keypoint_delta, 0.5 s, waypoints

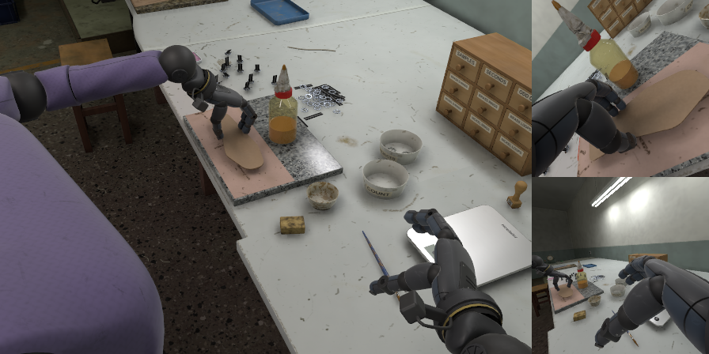R 165 472 411, -49 58 65, 57 -35 74, 83, tips 17 -11 104, 26 92 107, 7 92 107. L -75 621 896, 0 100 0, -87 0 -50, 42, tips 16 -12 106, 26 -70 107, 7 -70 107. Camera 666, 0 64 76, 100 0 0

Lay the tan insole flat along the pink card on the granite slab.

R500500500500500500500500500 L500512501513500506488500492t501483497i500512498m500506499
